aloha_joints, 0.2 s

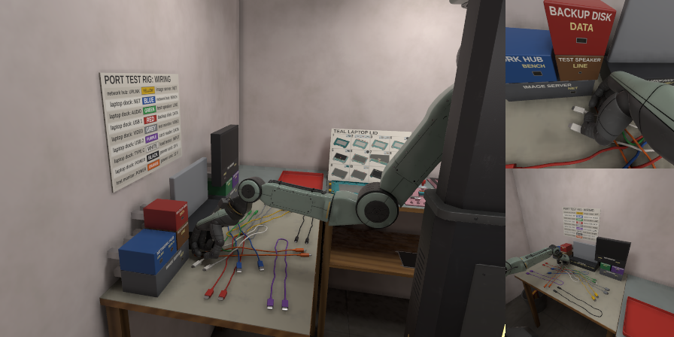R joints -83 22 74 10 -60 27, 82 665 12, -43 8 -90, 44 89 -13, 5, tips 22 39 129, 24 74 130, 8 53 89, -13 48 80. Torso joints 677. Base. Camera -743 310 545, 94 23 -27, 24 -97 1
[-1.454, 0.387, 1.285, 0.174, -1.042, 0.475, 0.04, 0.022, 0.039, 0.129, 0.024, 0.074, 0.130, 0.008, 0.053, 0.089, -0.013, 0.048, 0.080, 0.677, 0.000, 0.000, 0.000]

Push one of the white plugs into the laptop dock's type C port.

[-1.457, 0.390, 1.267, 0.172, -1.024, 0.477, 0.04, 0.022, 0.038, 0.128, 0.024, 0.074, 0.130, 0.008, 0.053, 0.090, -0.013, 0.048, 0.080, 0.677, 0.000, 0.000, 0.000]
